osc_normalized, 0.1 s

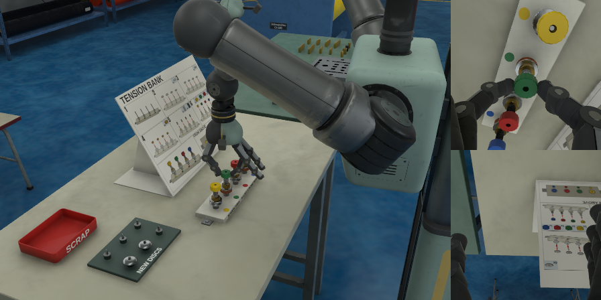R 528 -400 304, 0 0 -100, 0 100 0, 126, tips 0 -75 145, 23 74 147, 0 74 147, -23 74 147. L 419 14 89, -3 0 -100, 98 18 -3, 21, tips 0 20 145, 23 -90 139, 0 -19 146, -23 -91 139. Base. Camera 89 1028 701, 27 -84 -46, -95 -30 -1

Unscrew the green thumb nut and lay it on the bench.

[0.000, 0.000, 0.000, 0.000, 0.000, 0.000, -1.00, 0.000, 0.000, 0.000, 0.000, 0.000, 0.000, 0.000, 0.000, 0.000, 0.000, 0.000, 0.000, 0.000, 0.000, 0.000, 0.000, 0.000, 0.353, 0.90, 0.000, 0.000, 0.000, 0.000, 0.000, 0.000, 0.000, 0.000, 0.000, 0.000, 0.000, 0.000, 0.000, 0.000, 0.000]
